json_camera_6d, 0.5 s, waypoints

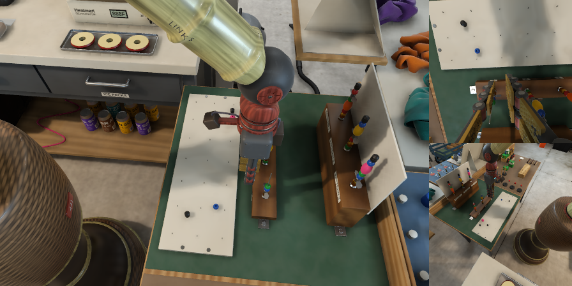R 76 63 665, 1 57 82, 10 -82 57, 22. Camera 665, -1 -57 -82
{"arm": {"position": [0.076, 0.063, 0.665], "rotation": [-0.995, -0.076, 0.069, 0.102, -0.816, 0.569], "gripper": 0.022}}

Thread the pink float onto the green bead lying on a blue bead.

{"arm": {"position": [0.049, -0.091, 0.800], "rotation": [-0.995, -0.080, 0.065, 0.103, -0.815, 0.571], "gripper": 0.027}}
